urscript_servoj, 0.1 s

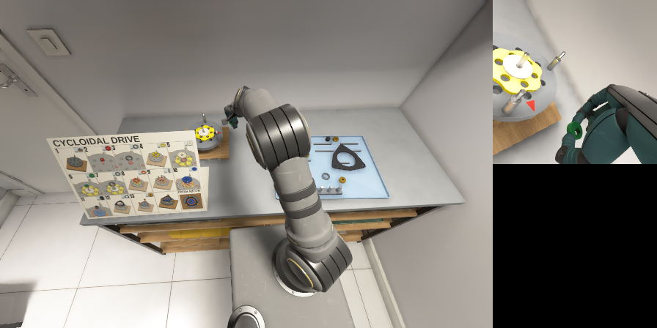R joints -33 34 -26 93 47 25 -44, 582 152 122, 0 1 -100, 93 38 0, 7, tips 15 25 90, 15 52 91, 5 38 53. Torso joints 531. Base. Head -6 57. Camera 10 152 690, 55 -6 -83, -10 -99 0
servoj([-0.5710, 0.5895, -0.4456, 1.6257, 0.8254, 0.4322, -0.7763])
rq_move(232)
set_thumb([0.015, 0.025, 0.090])
set_index([0.015, 0.052, 0.091])
set_middle([0.005, 0.038, 0.053])
set_torso([0.531])
set_base([0.000, 0.000, 0.0000])
set_head([-0.1032, 0.9872])

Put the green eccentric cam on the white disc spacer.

servoj([-0.8101, 0.6920, -0.6130, 1.4767, 0.7349, 0.4948, -0.4609])
rq_move(255)
set_thumb([0.015, 0.028, 0.089])
set_index([0.016, 0.047, 0.090])
set_middle([0.005, 0.037, 0.053])
set_base([0.000, 0.000, 0.0001])
